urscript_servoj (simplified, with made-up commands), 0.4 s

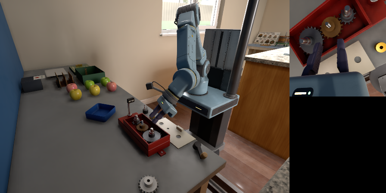R joints -18 39 20 104 112 -53 133, 609 225 878, 62 -25 -75, -38 -93 0, 32. Torso joints 435. Camera 934 658 1214, -50 -76 -42, -83 55 -1
servoj([-0.3155, 0.6727, 0.3567, 1.8113, 1.9547, -0.9195, 2.3236])
rq_move(141)
set_torso([0.435])

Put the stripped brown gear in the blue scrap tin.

servoj([-0.3058, 0.6898, 0.3490, 1.7701, 1.9787, -0.9255, 2.2982])
